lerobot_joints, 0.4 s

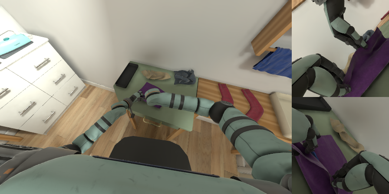R joints 56 19 -74 93 49 -105 124, 453 12 821, 0 0 -100, 99 -11 0, 0, tips 12 35 105, 18 40 105, 4 40 106. L joints 5 23 -29 101 18 -19 8, 463 100 806, 53 -26 -81, -68 44 -59, 8, tips 13 -29 105, 17 -49 106, 3 -50 105. Torso joints 288. Base. Camera 105 11 1401, 52 8 -85, 13 -99 -1
{"right_j1.pos": 56.3, "right_j2.pos": 19.3, "right_j3.pos": -74.1, "right_j4.pos": 93.4, "right_j5.pos": 49.4, "right_j6.pos": -104.5, "right_j7.pos": 124.3, "right_grip.pos": 0, "right_thumb_x.pos": 12.5, "right_thumb_y.pos": 34.7, "right_thumb_z.pos": 104.9, "right_index_x.pos": 18.2, "right_index_y.pos": 40.3, "right_index_z.pos": 104.9, "right_middle_x.pos": 4.2, "right_middle_y.pos": 39.6, "right_middle_z.pos": 106.4, "left_j1.pos": 4.5, "left_j2.pos": 22.5, "left_j3.pos": -28.6, "left_j4.pos": 101.3, "left_j5.pos": 17.7, "left_j6.pos": -19.5, "left_j7.pos": 8.3, "left_grip.pos": 10, "left_thumb_x.pos": 13.2, "left_thumb_y.pos": -29.2, "left_thumb_z.pos": 104.9, "left_index_x.pos": 17.5, "left_index_y.pos": -49.5, "left_index_z.pos": 105.5, "left_middle_x.pos": 3.4, "left_middle_y.pos": -49.8, "left_middle_z.pos": 105.5, "t1.pos": 287.7, "forward.pos": 0.0, "left.pos": 0.0, "turn_left.pos": 0.0}

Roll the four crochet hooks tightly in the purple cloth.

{"right_j1.pos": 56.3, "right_j2.pos": 19.3, "right_j3.pos": -74.1, "right_j4.pos": 93.4, "right_j5.pos": 49.4, "right_j6.pos": -104.5, "right_j7.pos": 124.3, "right_grip.pos": 0, "right_thumb_x.pos": 13.5, "right_thumb_y.pos": 48.4, "right_thumb_z.pos": 99.8, "right_index_x.pos": 16.5, "right_index_y.pos": 33.4, "right_index_z.pos": 101.4, "right_middle_x.pos": 4.2, "right_middle_y.pos": 33.7, "right_middle_z.pos": 103.2, "left_j1.pos": 3.8, "left_j2.pos": 23.0, "left_j3.pos": -28.6, "left_j4.pos": 101.6, "left_j5.pos": 17.5, "left_j6.pos": -18.8, "left_j7.pos": 8.1, "left_grip.pos": 0, "left_thumb_x.pos": 12.5, "left_thumb_y.pos": -38.6, "left_thumb_z.pos": 104.0, "left_index_x.pos": 17.5, "left_index_y.pos": -40.6, "left_index_z.pos": 104.7, "left_middle_x.pos": 3.4, "left_middle_y.pos": -40.8, "left_middle_z.pos": 104.5, "t1.pos": 287.6, "forward.pos": 0.0, "left.pos": 0.0, "turn_left.pos": 0.0}
